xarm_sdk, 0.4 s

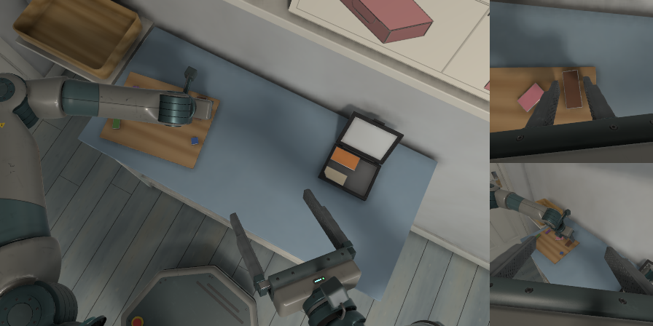R 467 41 411, 39 81 -45, 85 -50 -17, 128. L 629 417 45, 41 22 -89, 48 -88 0, 44. Base. Camera 368 23 1045, 20 17 -97, 64 -77 0
right.set_servo_cartesian([466.9, 40.7, 411.1, -159.2, -61.4, 40.9])
right.set_gripper_position(850)
left.set_servo_cartesian([629.2, 416.6, 45.3, 179.9, -27.5, 28.5])
left.set_gripper_position(294)
base.move(0.0, 0.0, 0.0)

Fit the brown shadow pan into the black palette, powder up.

right.set_servo_cartesian([466.9, 40.6, 411.1, -159.0, -61.5, 40.7])
left.set_servo_cartesian([629.4, 417.0, 31.8, 179.9, -27.5, 28.5])
